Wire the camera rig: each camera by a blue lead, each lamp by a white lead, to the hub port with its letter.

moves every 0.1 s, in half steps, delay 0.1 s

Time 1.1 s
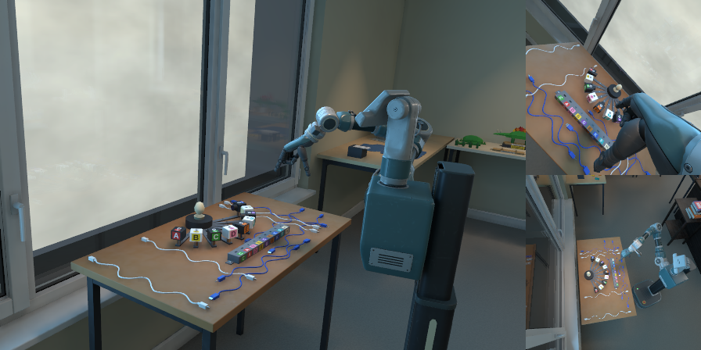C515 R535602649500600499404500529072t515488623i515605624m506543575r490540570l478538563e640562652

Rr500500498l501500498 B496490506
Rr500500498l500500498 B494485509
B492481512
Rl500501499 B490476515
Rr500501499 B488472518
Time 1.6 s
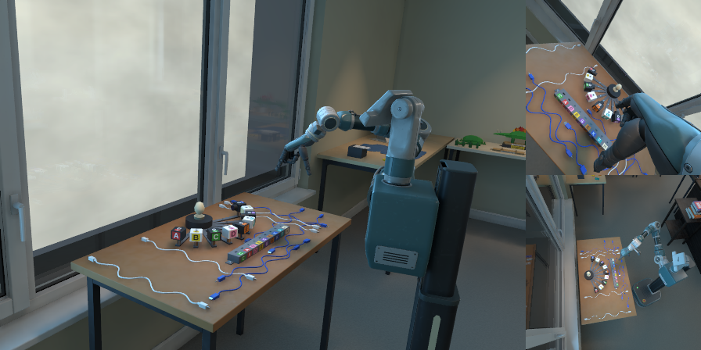C515 R536602653500600499403500526072t515488623i515605624m506544574r490539567l479538560e641562657

B487468521
B486464523
B484460525
B483457527
B482455529
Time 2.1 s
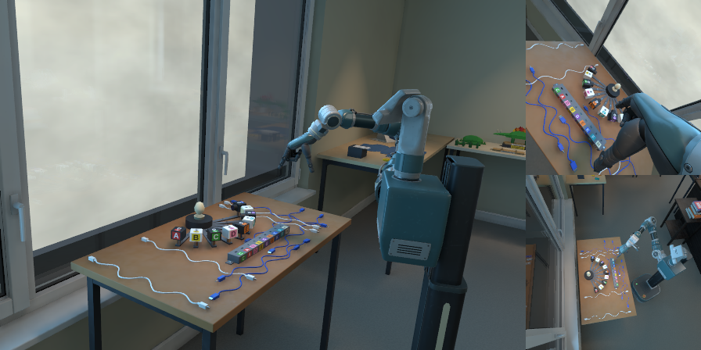C515 R540602662500600500402500518072t515488623i515605624m506544574r490540566l479539560e644562675

B481453530
B480450532
B480448533
B480447534
B479447534
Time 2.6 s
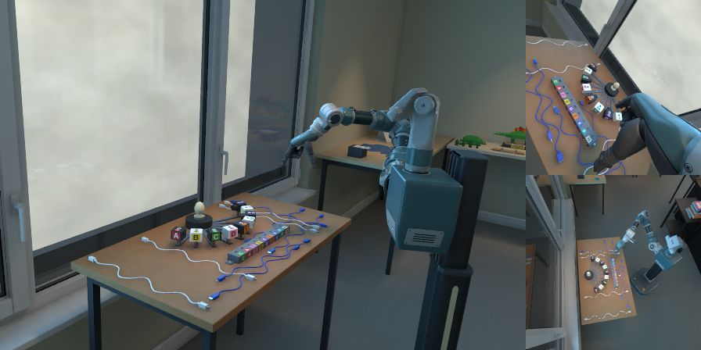C515 R543602676500600500400500506072t515488623i515605624m506544574r490540566l479539560e645562700

B479446534
B479446534
B479447533
B479448533
B480450532
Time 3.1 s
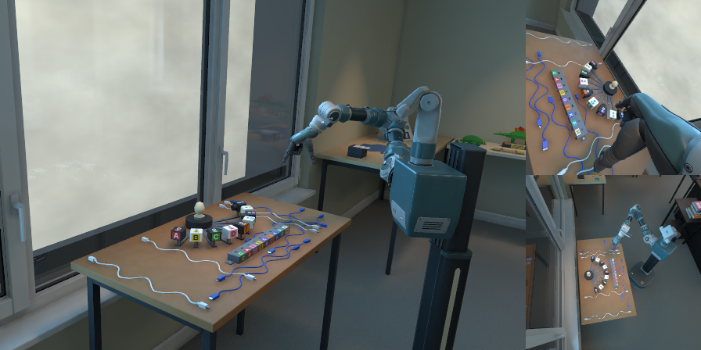C515 R545602692500600500400500494072t515488623i515605624m506544574r490540566l479539560e643562728

B481452531
B482454530
B482456528
B483459526
B485463523
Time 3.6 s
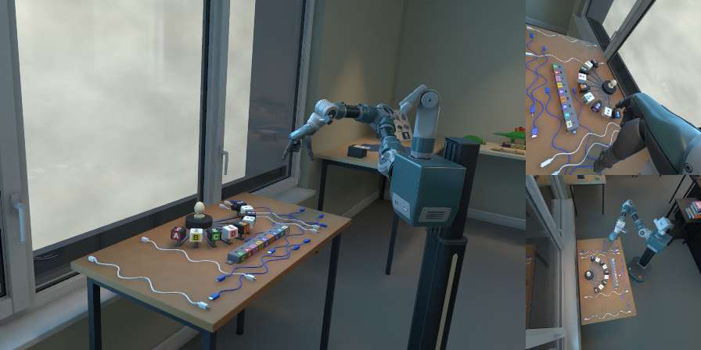C515 R545602705500600500401500483072t515488623i515605624m506544574r490540566l479539560e638562753

B487467521
B488471519
B490475516
B492479513
B493484510
